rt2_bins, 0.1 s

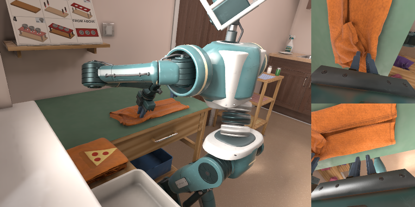R 337 -43 113, 0 1 -100, -2 -100 -1, 17. L 359 171 40, 39 1 -92, -92 11 -39, 18. Base. Camera -413 746 516, 69 -60 -39, -63 -77 7

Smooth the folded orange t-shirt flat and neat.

0 128 128 128 127 128 128 215 128 128 133 128 132 129 213 128 128 128
